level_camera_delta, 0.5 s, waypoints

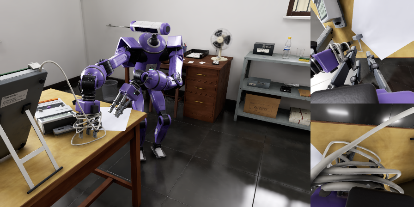R -331 577 953, -9 97 -24, -61 -24 -75, 48. L -205 530 1093, -53 66 -54, 54 75 39, 26. Camera 1376, 0 40 92, 100 -1 0

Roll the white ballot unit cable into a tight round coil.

R500499500500500500460 L500500500
